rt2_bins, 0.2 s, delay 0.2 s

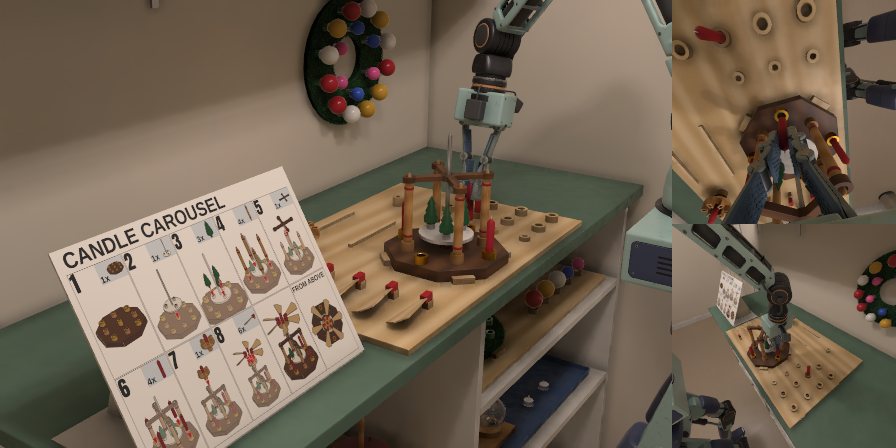R 461 -52 124, 1 25 -97, -100 1 0, 13. Base. Camera -272 1395 649, 55 -76 -35, -81 -59 0

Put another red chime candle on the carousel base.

0 128 128 128 128 128 128 238 128 128 128
